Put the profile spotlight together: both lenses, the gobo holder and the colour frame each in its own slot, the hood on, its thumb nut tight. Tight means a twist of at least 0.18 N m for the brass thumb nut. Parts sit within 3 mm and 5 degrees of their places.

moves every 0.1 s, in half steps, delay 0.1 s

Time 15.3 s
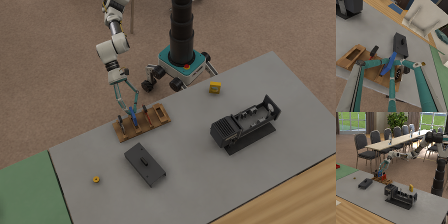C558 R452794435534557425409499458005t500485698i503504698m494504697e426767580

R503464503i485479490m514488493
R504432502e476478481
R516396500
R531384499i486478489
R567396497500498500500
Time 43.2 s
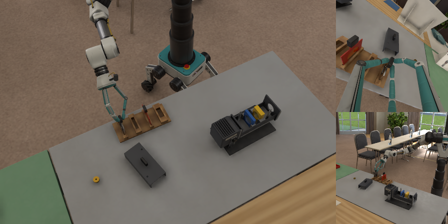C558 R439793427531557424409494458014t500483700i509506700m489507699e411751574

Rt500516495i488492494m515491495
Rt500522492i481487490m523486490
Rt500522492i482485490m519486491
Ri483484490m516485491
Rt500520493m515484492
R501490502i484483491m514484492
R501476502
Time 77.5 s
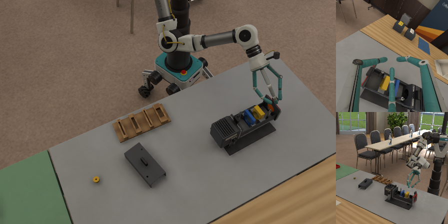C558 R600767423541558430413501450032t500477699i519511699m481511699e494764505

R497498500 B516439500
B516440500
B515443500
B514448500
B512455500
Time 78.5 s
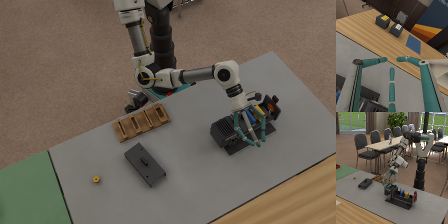C558 R580767383542558430414502450032t500477699i519511699m481511699e475764467

hold
hold
hold
hold
hold
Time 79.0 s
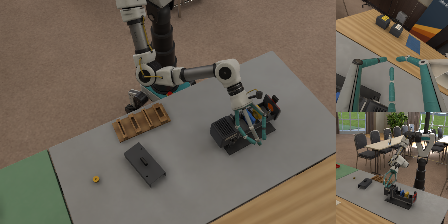C558 R580767383542558430413502450032t500477699i519511699m481511699e474764466

hold
hold
R471502504501498502500t500498500i502501500m498501500
R440508502505498503500
R405514501508496506500t500499500
R385518500512496508500e399502491
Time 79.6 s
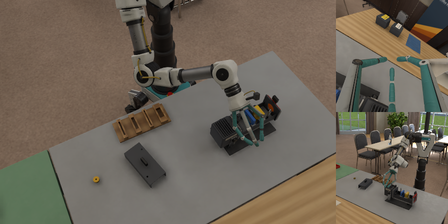C558 R574769383541560431414502449036t500476699i521512699m479512699e467765466

R375520500514494509500e387498490
R371522501514494509500e383492494
R369522503514494509500e382490499
R369522503514496509500e382484502
R371520501514496509500
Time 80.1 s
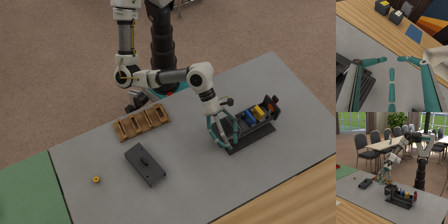C558 R548774383540568439416501446036t500476699i521512699m479512699e443764466

R371520501514494509500
R372520503512494511500
R371522501512494511500
R371522501512494511500e392462520
R371522501512494511500e398460523
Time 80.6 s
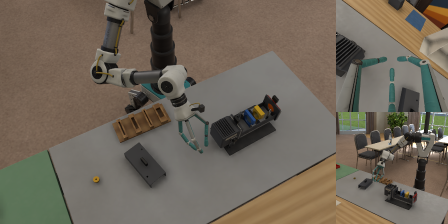C558 R520780383538576447418501443036t500476699i521512699m479512699e420758469

R371522501512496511500e405460528
R374520502514496509500
R372522500514496509500
R371522501512494511500
R371522501512494511500
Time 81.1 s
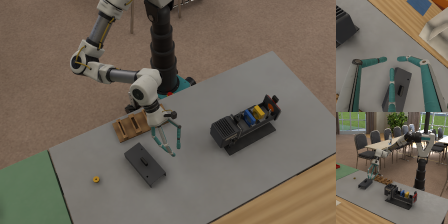C558 R493786384535583456420501440036t500476699i521512699m479512699e402752476

R371522501512494511500
R381522501512496511500
R395524502509496511500
R426528501507498508500
R457530503
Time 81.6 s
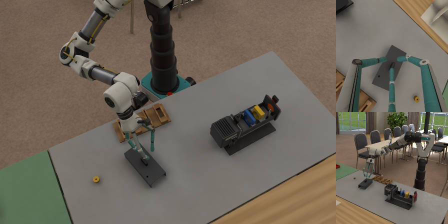C558 R468792384530588464423500436036t500476699i521512699m479512699e393749483

R481522503
hold
R500502503
hold
hold
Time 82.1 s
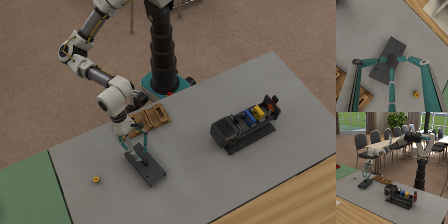C558 R464796384529589465423500436036t500476699i521512699m479512699e393750485

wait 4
R500496500
hold
hold
R500498503
hold
hold
R504512499
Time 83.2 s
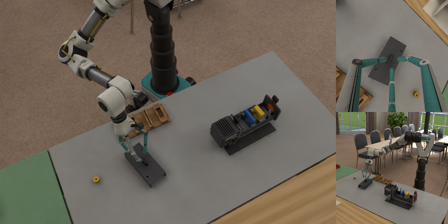C558 R464796383529589465423500436036t500476699i521512699m479512699e393750484

R507528496501498502500
R510540494e508502491
R512540492t500502500i498499500m502499500e508502491
R509534492t500505500i496498500m503498500
R507528496m503498500
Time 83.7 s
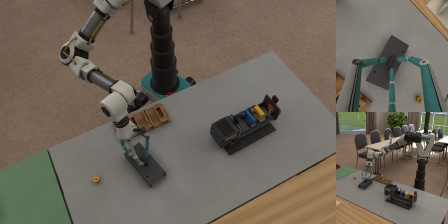C558 R466803382529589466423500436032t500478699i520511699m481511699e394750483

R503516497t500504500i496498500m503498500
R501508502t500504500i496498500m503498500
Ri496498500m503498500
Rt500504500i496498500m503498500
Rt500504500i496498500m503498500
